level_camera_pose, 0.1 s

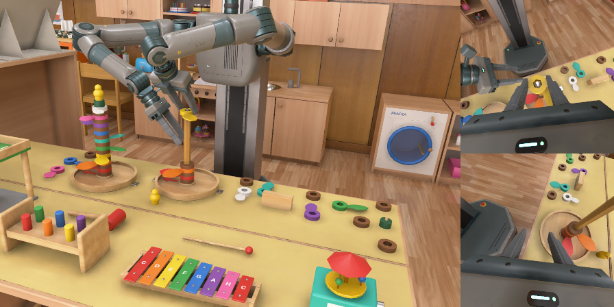R -167 509 1415, 61 79 -9, -15 0 -99, 59. L -126 352 1280, 30 79 54, 87 0 -49, 48. Base. Camera 639, 2 37 93, 100 -4 0
R458627604561579491485500401059 L468588570530579554587500451048 B500500500

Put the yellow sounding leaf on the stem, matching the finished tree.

L469597570530579554587500451039
